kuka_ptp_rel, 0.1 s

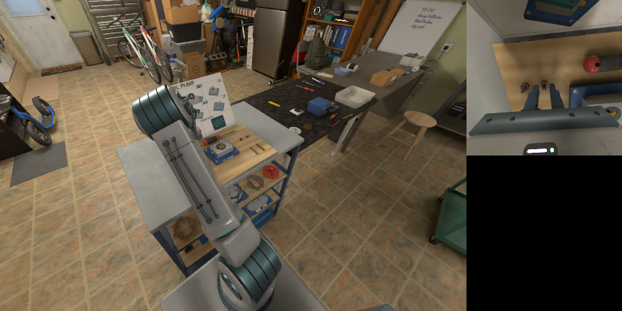R joints -7 42 -30 89 24 56 -29, 612 -126 42, -1 0 -100, -2 -100 0, 21. Torso joints 529. Base. Camera -11 101 643, 56 -43 -70, -61 -79 0

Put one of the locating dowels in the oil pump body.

PTP_REL {A1 0.08, A2 0.26, A3 0.08, A4 -0.21, A5 0.06, A6 -0.02, A7 0.01}
